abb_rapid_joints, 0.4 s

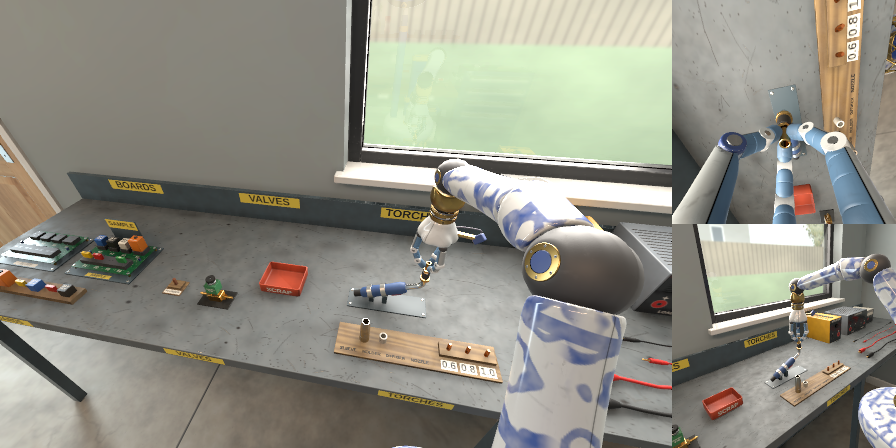R joints 17 35 31 76 -17 74 -124, 587 20 178, -1 1 -100, -74 68 1, 8, tips 0 -11 147, 11 6 147, -10 7 146. Torso joints 472. Base. Camera 26 166 710, 78 14 -60, 17 -99 0
MoveAbsJ [17.3,35.3,30.6,75.9,-17.1,73.8,-124.0], vmax, fine, tool0;
g_MoveTo 8.0;
Set_thumb [0.0,-11.1,146.6];
Set_index [11.4,5.6,146.7];
Set_middle [-9.9,7.0,146.3];
Set_torso [472.1];
Set_base [0.0,0.0,0.0];

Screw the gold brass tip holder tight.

MoveAbsJ [10.4,33.4,19.4,76.1,-10.6,72.8,-76.1], vmax, fine, tool0;
g_MoveTo 0.0;
Set_thumb [0.0,-2.2,141.7];
Set_index [-0.6,0.6,140.7];
Set_middle [-1.0,0.0,140.3];
Set_base [-0.1,0.0,0.0];
